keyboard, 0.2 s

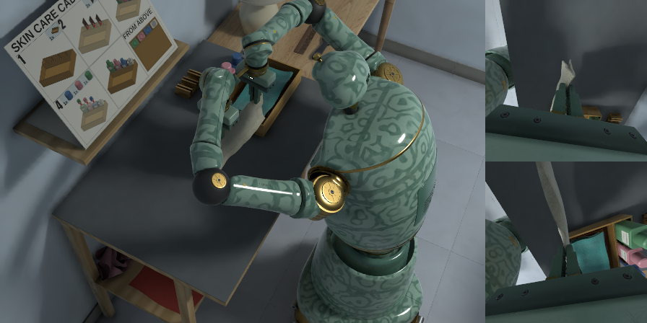R 48 1279 1221, 0 100 0, -81 0 58, 4. L -58 1277 1076, 0 100 1, -82 -1 58, 4. Base. Camera 1481, 1 79 61, 100 -1 0

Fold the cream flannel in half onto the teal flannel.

R> x4 L> x4
